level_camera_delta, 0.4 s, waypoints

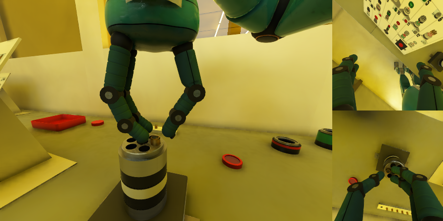R -12 48 129, 0 100 0, -100 0 -6, 13, tips 0 -16 146, 12 16 147, -12 13 146. L -404 -117 8, -10 97 22, 92 0 40, 126, tips 0 75 145, 12 -74 147, -12 -74 147. Base. Camera 190, 0 22 98, 100 0 0

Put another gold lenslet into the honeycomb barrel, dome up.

R501481530500522500502t500499500i500500499m500502501 L500500500 B500500500
